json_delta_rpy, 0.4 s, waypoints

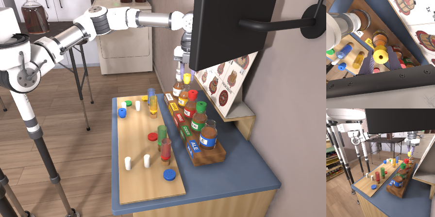R 803 206 191, 0 0 -100, 94 -34 0, 31. Base. Camera 674 -652 606, 3 83 -56, 100 -3 1

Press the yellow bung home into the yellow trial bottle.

{"arm": {"position": {"x": -1.7, "y": 2.2, "z": -18.3}, "rotation": {"roll": -0.2, "pitch": -0.5, "yaw": 0.0}, "grip": 0.23}}
